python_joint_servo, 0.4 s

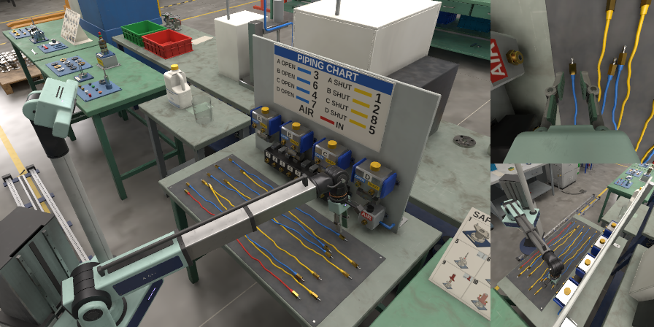R joints -42 98 222 231 -14 -94 72, 775 570 63, 22 -14 -97, -53 -85 0, 28. Torso joints 519. Base. Camera 750 -449 1125, -27 75 -61, 95 31 -4
arm.servo_j([-0.727, 1.711, 0.222, 0.231, -0.251, -1.634, 1.262])
arm.gripper.move(0.028)
torso.move(0.519)
base.move(0.000, 0.000, 0.000)

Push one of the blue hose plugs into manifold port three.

arm.servo_j([-0.722, 1.665, 0.220, 0.228, -0.249, -1.587, 1.269])
